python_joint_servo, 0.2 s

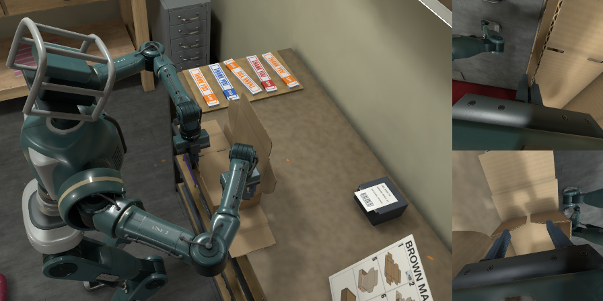R joints 90 49 -86 105 90 -93 -33, 455 -212 901, 2 0 -100, -100 1 -2, 74. L joints 86 23 -90 111 86 -76 -3, 375 -17 861, 1 -24 -97, 100 -1 1, 2. Torso joints 311. Base. Camera 89 -892 2039, 27 58 -77, 93 -36 5
right.servo_j([1.567, 0.858, -1.494, 1.841, 1.571, -1.626, -0.582])
right.gripper.move(0.074)
left.servo_j([1.493, 0.404, -1.565, 1.932, 1.501, -1.329, -0.053])
left.gripper.move(0.002)
torso.move(0.311)
base.move(0.000, 0.000, 0.000)

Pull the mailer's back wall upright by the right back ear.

right.servo_j([1.543, 0.857, -1.504, 1.836, 1.561, -1.611, -0.586])
left.servo_j([1.483, 0.406, -1.567, 1.925, 1.500, -1.318, -0.056])
left.gripper.move(0.000)
